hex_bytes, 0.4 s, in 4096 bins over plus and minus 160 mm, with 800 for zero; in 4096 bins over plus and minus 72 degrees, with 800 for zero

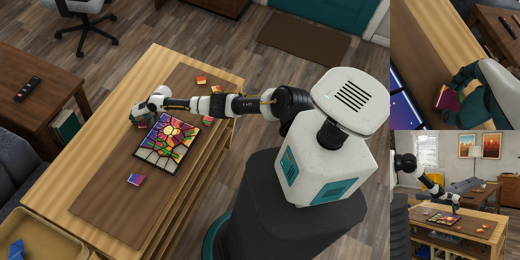R -233 1397 933, -3 100 0, -100 -3 -1, 34, tips 16 19 124, 23 67 125, 6 69 125, -10 40 61, -21 39 55. Base. Camera 1428, 1 84 54, 100 -2 0

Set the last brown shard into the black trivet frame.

86D7D463180180082BCAB80080080080080080080080080080280C7D97F87FA7E6800800800
